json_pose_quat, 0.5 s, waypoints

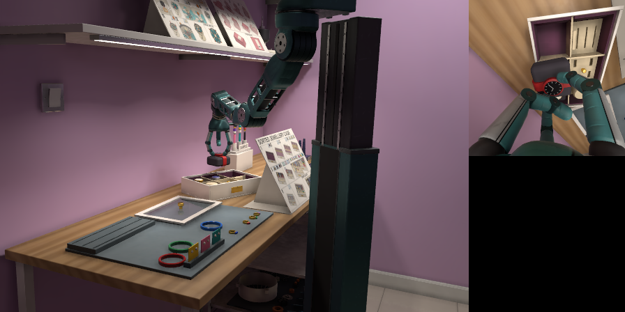R 117 -573 163, 0 0 -100, 30 95 0, 40, tips 0 30 107, 24 14 154, -24 14 154. Base. Camera 783 1263 489, -37 -91 -17, -93 37 2
{"arm": {"position": [0.117, -0.573, 0.163], "rotation": [0.000, 0.152, 0.988, 0.000], "gripper": 0.040, "thumb": [0.000, 0.030, 0.107], "index": [0.024, 0.014, 0.154], "middle": [-0.024, 0.014, 0.154]}, "base": [0.000, 0.000, 0.000]}

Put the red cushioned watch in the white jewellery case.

{"arm": {"position": [0.050, -0.583, 0.139], "rotation": [0.002, 0.189, 0.982, -0.003], "gripper": 0.025, "index": [0.006, 0.003, 0.146], "middle": [-0.005, 0.003, 0.145]}}
